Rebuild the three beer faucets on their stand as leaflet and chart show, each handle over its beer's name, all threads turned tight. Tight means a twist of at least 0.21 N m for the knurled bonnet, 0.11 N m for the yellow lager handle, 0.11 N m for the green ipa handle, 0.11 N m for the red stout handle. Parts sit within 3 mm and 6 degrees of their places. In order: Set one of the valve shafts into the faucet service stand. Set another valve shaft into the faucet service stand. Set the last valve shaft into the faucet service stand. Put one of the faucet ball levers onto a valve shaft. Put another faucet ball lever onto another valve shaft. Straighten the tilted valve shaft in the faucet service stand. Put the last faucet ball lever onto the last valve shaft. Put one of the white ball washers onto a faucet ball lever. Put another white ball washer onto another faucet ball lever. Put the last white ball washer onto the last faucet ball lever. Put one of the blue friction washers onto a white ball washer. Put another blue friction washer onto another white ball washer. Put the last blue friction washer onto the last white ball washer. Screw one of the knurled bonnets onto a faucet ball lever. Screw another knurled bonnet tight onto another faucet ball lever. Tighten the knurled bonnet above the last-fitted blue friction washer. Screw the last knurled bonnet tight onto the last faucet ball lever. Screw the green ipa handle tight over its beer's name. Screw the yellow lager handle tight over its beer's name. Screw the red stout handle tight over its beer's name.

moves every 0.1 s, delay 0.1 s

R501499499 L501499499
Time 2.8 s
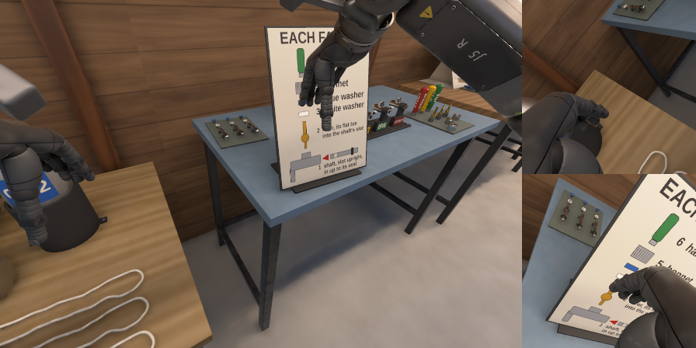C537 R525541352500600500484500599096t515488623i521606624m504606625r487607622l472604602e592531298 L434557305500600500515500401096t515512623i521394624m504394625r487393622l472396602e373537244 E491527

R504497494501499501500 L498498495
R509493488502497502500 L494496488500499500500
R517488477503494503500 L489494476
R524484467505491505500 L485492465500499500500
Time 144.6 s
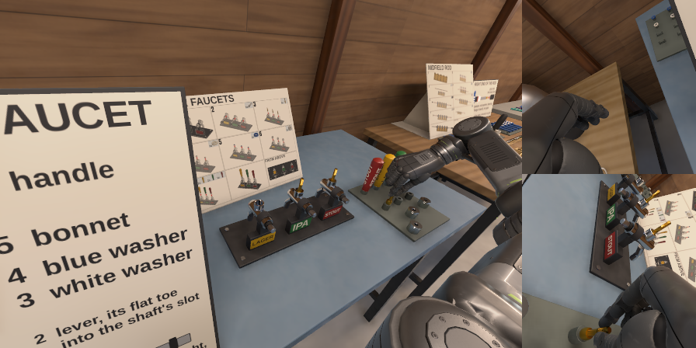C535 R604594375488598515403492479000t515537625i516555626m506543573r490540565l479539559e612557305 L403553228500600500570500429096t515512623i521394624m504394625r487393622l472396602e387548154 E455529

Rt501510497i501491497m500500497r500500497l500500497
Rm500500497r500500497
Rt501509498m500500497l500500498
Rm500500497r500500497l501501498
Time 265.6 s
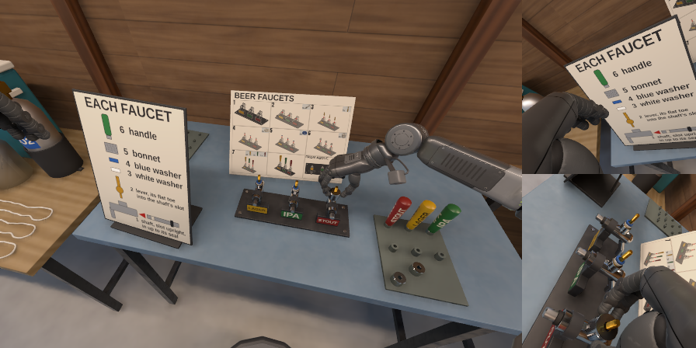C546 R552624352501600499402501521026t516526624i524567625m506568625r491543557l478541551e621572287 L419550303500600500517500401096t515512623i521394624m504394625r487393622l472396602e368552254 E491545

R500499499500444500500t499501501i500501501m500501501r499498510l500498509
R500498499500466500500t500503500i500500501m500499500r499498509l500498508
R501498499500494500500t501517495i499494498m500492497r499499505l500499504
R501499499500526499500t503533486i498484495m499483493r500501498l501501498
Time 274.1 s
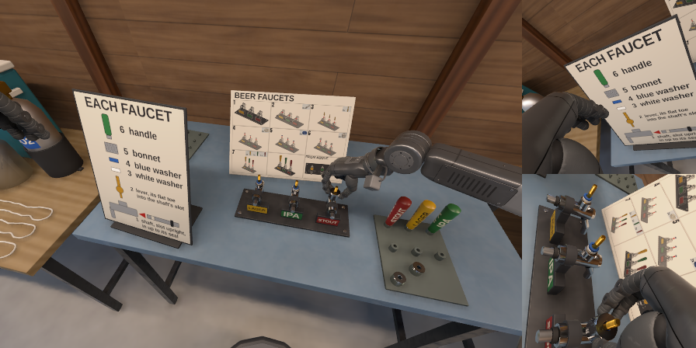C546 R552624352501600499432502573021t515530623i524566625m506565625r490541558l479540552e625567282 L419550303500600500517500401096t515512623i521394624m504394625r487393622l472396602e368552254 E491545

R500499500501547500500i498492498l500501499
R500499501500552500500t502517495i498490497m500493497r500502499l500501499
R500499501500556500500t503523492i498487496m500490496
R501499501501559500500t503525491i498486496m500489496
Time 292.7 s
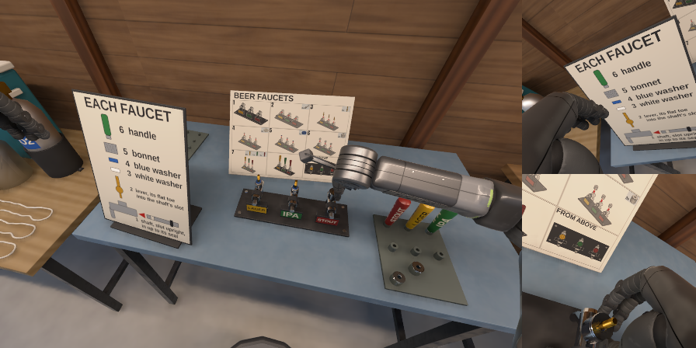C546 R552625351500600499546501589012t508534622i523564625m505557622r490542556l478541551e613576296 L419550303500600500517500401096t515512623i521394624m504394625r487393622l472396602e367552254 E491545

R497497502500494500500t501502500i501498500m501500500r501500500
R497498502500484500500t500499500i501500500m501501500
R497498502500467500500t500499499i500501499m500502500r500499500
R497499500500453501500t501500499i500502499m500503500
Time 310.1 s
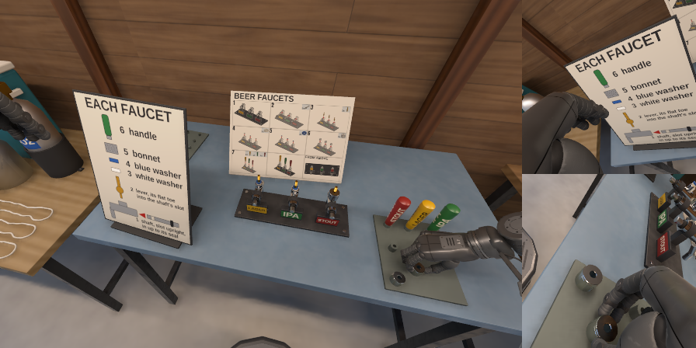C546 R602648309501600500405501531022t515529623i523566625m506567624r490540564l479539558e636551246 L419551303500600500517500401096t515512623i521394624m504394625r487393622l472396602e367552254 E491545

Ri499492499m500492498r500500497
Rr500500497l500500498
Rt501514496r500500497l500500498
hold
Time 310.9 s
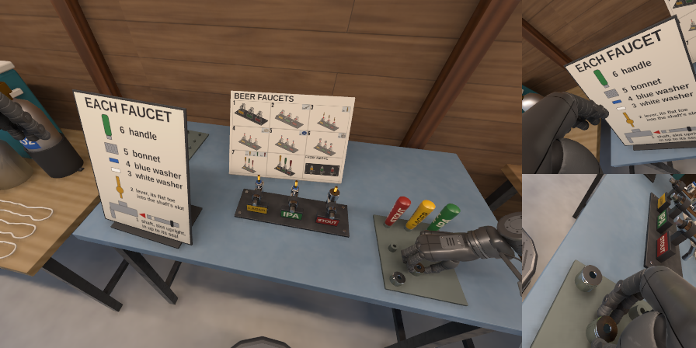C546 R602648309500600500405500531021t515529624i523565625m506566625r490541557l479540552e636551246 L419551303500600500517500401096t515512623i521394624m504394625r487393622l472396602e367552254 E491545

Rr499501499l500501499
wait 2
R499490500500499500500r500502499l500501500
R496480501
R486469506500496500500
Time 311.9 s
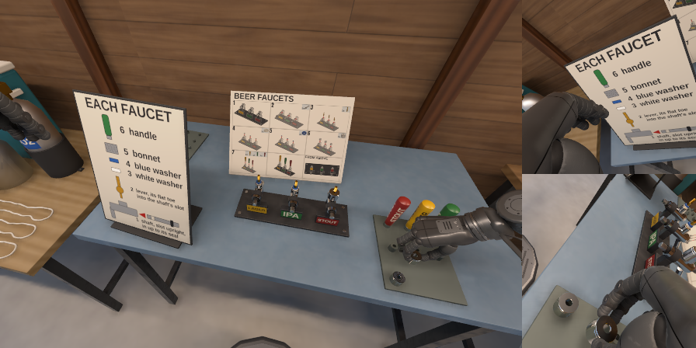C546 R593635312500600499403501523021t515529624i523565625m506566625r490543556l478542551e636550246 L419550303500600500517500401096t515512623i521394624m504394625r487393622l472396602e367552254 E491545

R450476522498490500500
R449477522498490500500
R448478522498489501500
R448478522498489501500
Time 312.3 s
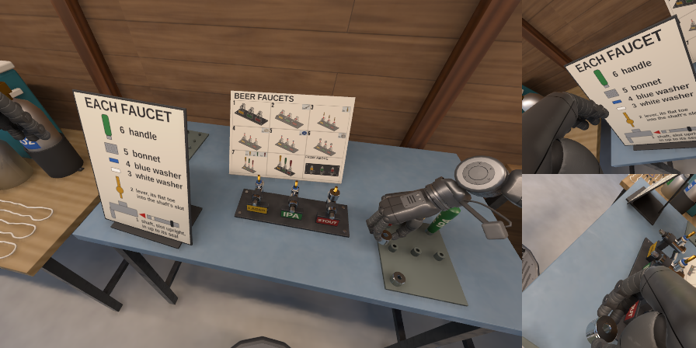C546 R573625320501600496400501510021t515529624i523565625m506566625r490543556l478542551e634555259 L419551303500600500517500401096t515512623i521394624m504394625r487393622l472396602e367552254 E491545

R449479523498488501500
R449479523499488501500e475509555
R449479523499488501500
R450478524499487501500
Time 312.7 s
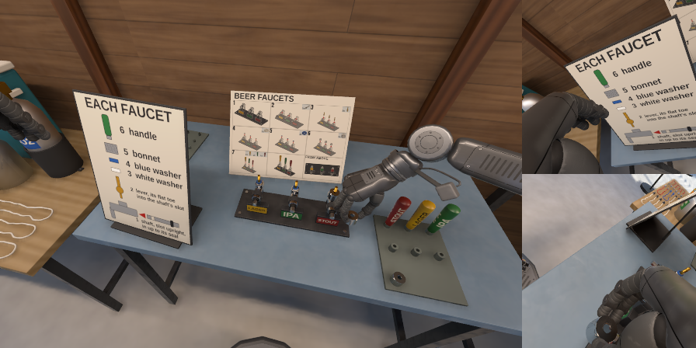C546 R553617329501600494400500493021t515529624i523565625m506566625r490543556l478542551e627561280 L419551303500600500517500401096t515512623i521394624m504394625r487393622l472396602e367552254 E491545

R450478524500486501500
R450479525501485501500
R451479526501485501500e454495546
R451480527501485501500
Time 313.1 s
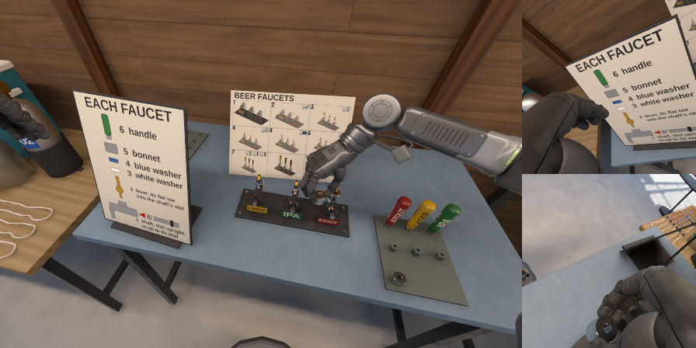C546 R533608339501600493403499474021t515529624i523565625m506566625r490543556l478542551e612562300 L419550303500600500517500401096t515512623i521394624m504394625r487393622l472396602e368552254 E491545

R452481528502484501500
R452486529503483501500
R453491532504482501500
R455502532504482501500
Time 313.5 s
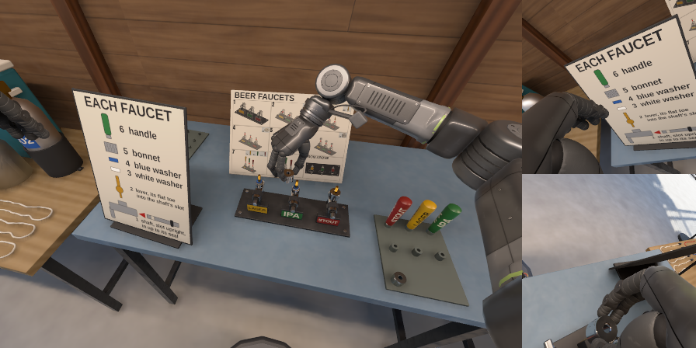C546 R514601350501600495411498454021t515529624i523565625m506566625r490543556l478542551e591560316 L419550303500600500517500401096t515512623i521394624m504394625r487393622l472396602e368552254 E491545

R461513530504484501500
R473524521503488500500
R487528512502492500500
R497520504e486505501
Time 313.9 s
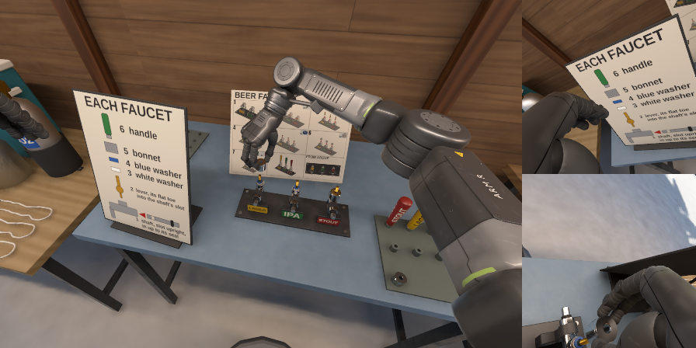C546 R498605362500600499424500436021t515529624i523565625m506566625r490543556l478542551e565561323 L419550303500600500517500401096t515512623i521394624m504394625r487393622l472396602e369552253 E491545

hold
R502499499501500500500t500513496i499493497
hold
hold
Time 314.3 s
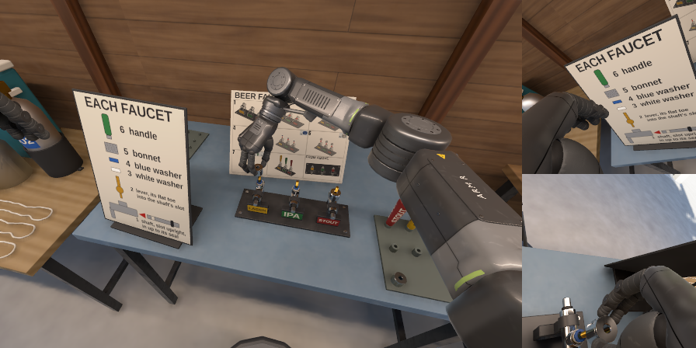C546 R497611363500600500426500433021t515529624i523565625m506566625r490543556l478542551e561562324 L419550303500600500517500401096t515512623i521394624m504394625r487393622l472396602e368552253 E491545

hold
hold
R503499499
hold
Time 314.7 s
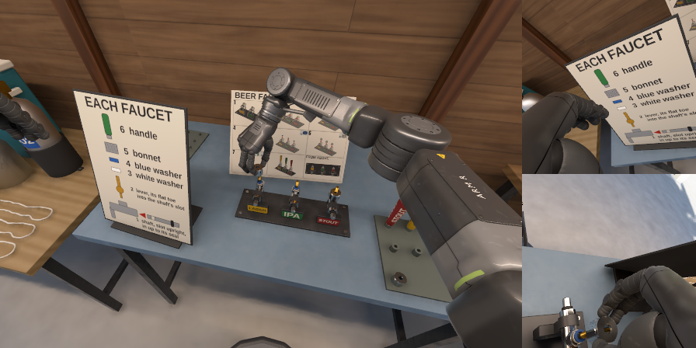C546 R497611363501600500426500433021t514529624i523564624m506566625r490543556l478542551e561562324 L419550303500600500517500401096t515512623i521394624m504394625r487393622l472396602e368552253 E491545

hold
R501498499
Rt502514497
hold
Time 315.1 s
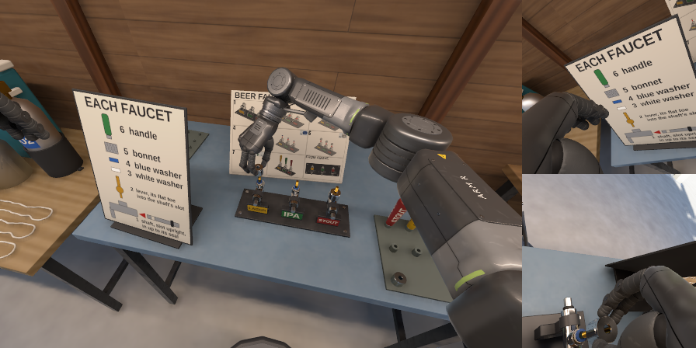C546 R497611363501600500426500433021t514529624i523564624m506566625r490543556l478542551e562562324 L419550303500600500517500401096t515512623i521394624m504394625r487393622l472396602e368552253 E491545

R502499498501500501500
R504500497502500503500
R505501496502500504500
R505501496502500504500
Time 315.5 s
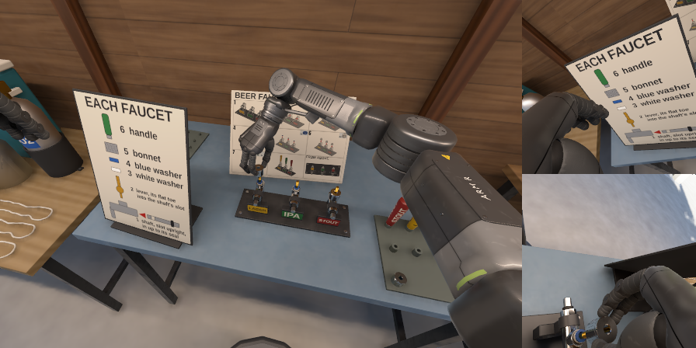C546 R498611362498600502426500433021t515529624i523564624m506566625r490543556l478542551e564563323 L419550303501600500517500401096t515512623i521394624m504394625r487393622l472396602e368552253 E491545

R503504497501499503500
R502508499501497501500
R501511499500495500500
R501512499500494500500
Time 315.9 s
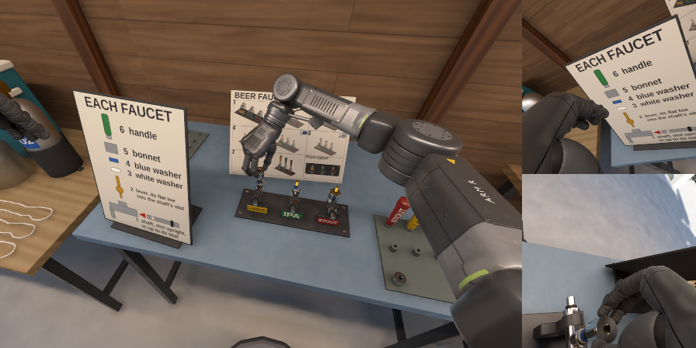C546 R498614362495600503428499431021t515529624i523564624m506566625r490543556l478542551e566565323 L419550303500600500517500401096t515512623i521394624m504394625r487393622l472396602e368552253 E491545

R501513499500494500500
R501514499500494500500
R501514499500494500500
R501513499500494500500
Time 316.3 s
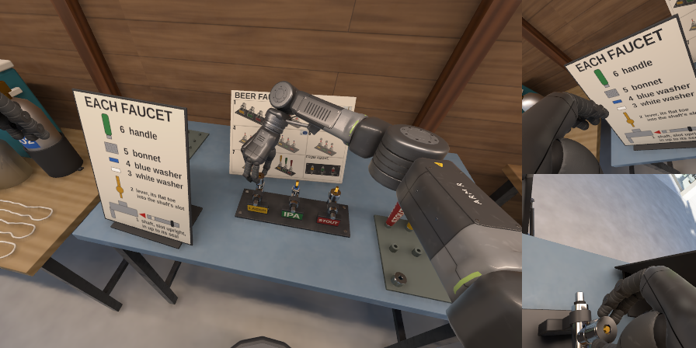C546 R498619362495600502434498425021t515529624i523564624m506566625r490543556l478542551e563567323 L419550303500600500517500401096t515512623i521394624m504394625r487393622l472396602e368552253 E491545

R501509499500496500500
R501505499500498500500
hold
hold
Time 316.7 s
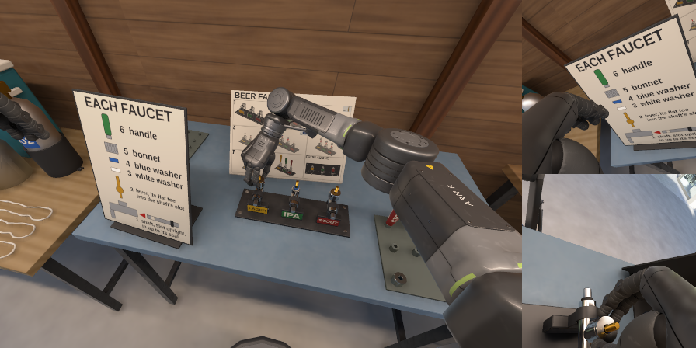C546 R498623362495600502437498422021t515529624i523564624m506566625r490543556l478542551e560569323 L419550303500600500517500401096t515512623i521394624m504394625r487393622l472396602e368552253 E491545

R501499499500504500500t503518494i499493498m500491496
R501499499500511500500t504527490i498488497m500487494
R501500499501529500500t504529488i498487496m500486493e535501496
R501500499501546500500t504530488i498485495m499484493
R501499499501555501500t503529488m499485494
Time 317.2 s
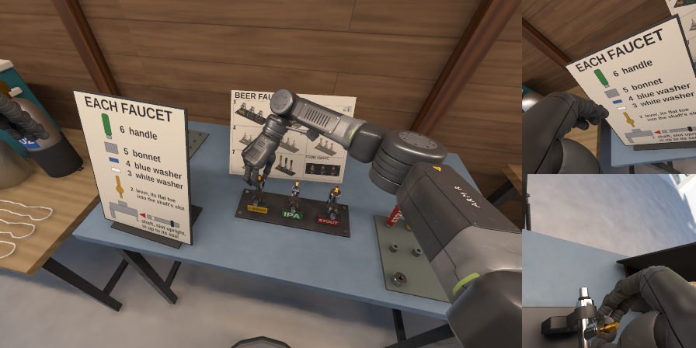C546 R498623362496600503425499434020t516530624i523564625m506565624r490543556l478542551e566569322 L419551303501600500517500401096t515512623i521394624m504394625r487393622l472396602e368552253 E491545

R500499500500554501500t502528489e546491487
R500500500500549501500t502526490i498486496m500486494
R500500501500542501500t502525491i498487496e524480493
R500500501501538501500t502523492i498488497m500488495
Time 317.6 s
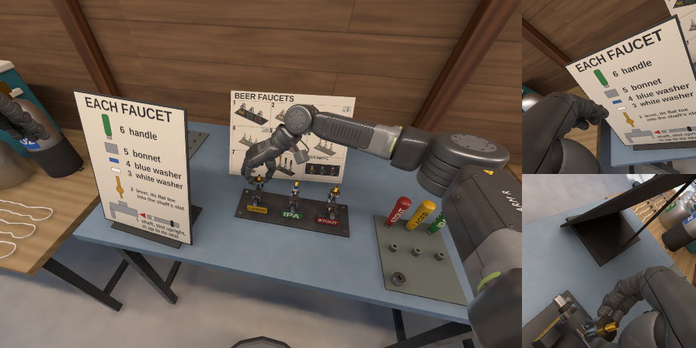C546 R498623362500600505400500500020t516530624i524564625m506565625r490543556l478542551e584567318 L419551303500600500517500401096t515512623i521394624m504394625r487393622l472396602e368552254 E491545

R500500501501537500500t501520493i498489497m500489496e508486498
R501500500500538500500t501519494i499490497m500490496e503505498
R501500501500539500500t501517495i499491498e499520498
R501500501500542500500m500491497e493533498
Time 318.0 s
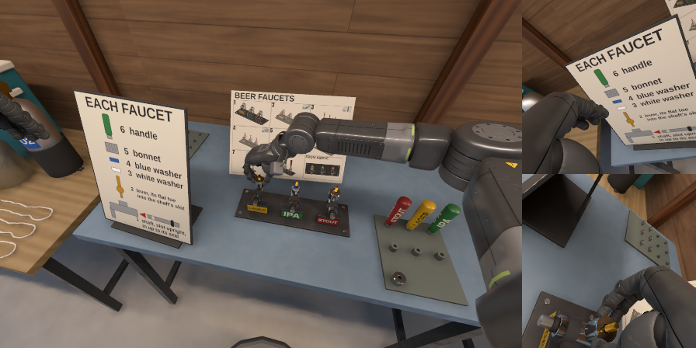C546 R498623362502600505413500549020t515529624i524564625m506565625r490543556l478542551e589562317 L419550303500600500517500401096t515512623i521394624m504394625r487393622l472396602e368552254 E491545

R501500502501549500500t501517495i498492498
R502500502501556500500t501516496i498493498m499492497
R502500502501560500500t501515496i498494498
R502500502501555499500t501510497i499496498m500495498
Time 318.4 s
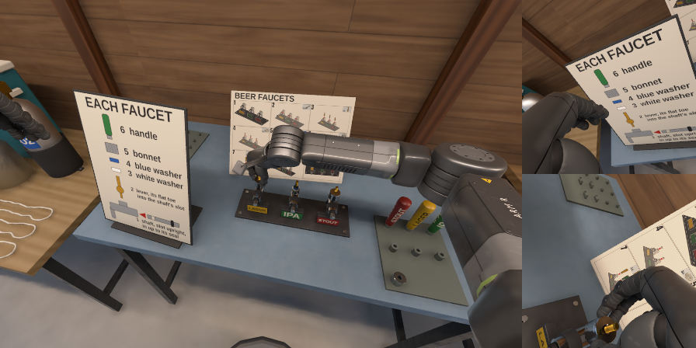C546 R498623363504600503459499591021t515528624i524564625m506565625r490543556l478542551e583572318 L419551303500600500517500401096t515512623i521394624m504394625r487393622l472396602e368552254 E491545

R503500502500532499500t500503500i500499500m501499500
R503500501500503499500t500500499i501501500m501501500
R503500500499472500500t501500500i500502501m500502500
R503500499499452500500t500500499i500503500m500503500e538490491
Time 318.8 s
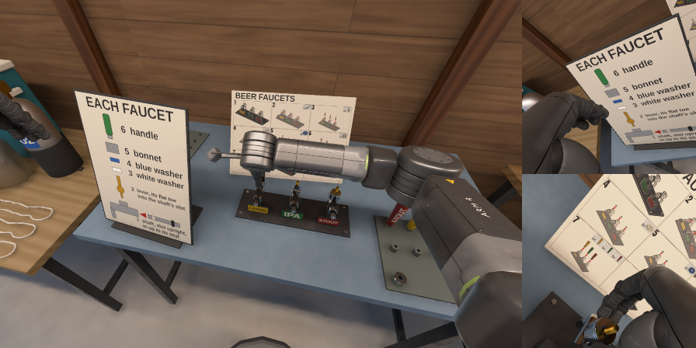C546 R498623363505600501504499600024t515525625i524564625m507565625r490543556l478542551e574576320 L419551303501600500517500401096t515512623i521394624m504394625r487393622l472396602e369552254 E491545

R503499499499445501500t499499500i500503500m500503500
R502499498499446501500i500503500e530483492
R500498498499450501500t500499500
R500498499499455501500
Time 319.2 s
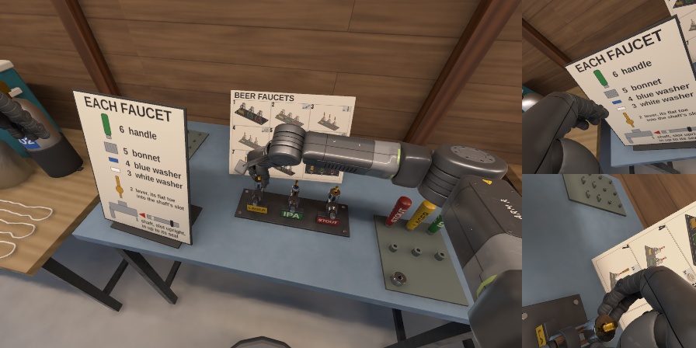C546 R498623362504600502441500581029t515524624i524568625m507568625r490543556l478542551e586571316 L419550303500600500517500401096t515512623i521394624m504394625r487393622l472396602e368552254 E491545

R501498499499458502500
R501498500499458502500r500498504l501498502
R501498500499458501500i500501500r500499503l501497503
R500498499499457501500r500498506l500498505
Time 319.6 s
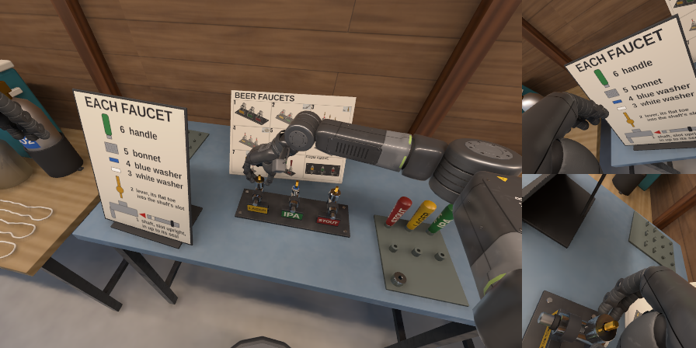C546 R498623363502600503406501534030t515524624i524569625m507569625r490543557l478541552e588569316 L419550303500600500517500401096t515512623i521394624m504394625r487393622l472396602e368552253 E491545

R501498499499452500500e467514509
R501499499499445500500r500499505l501500503
R500499498498441500500r500499503l501500502
R500499499499441499500t500501500i500498500m499499500r500500503l501500503
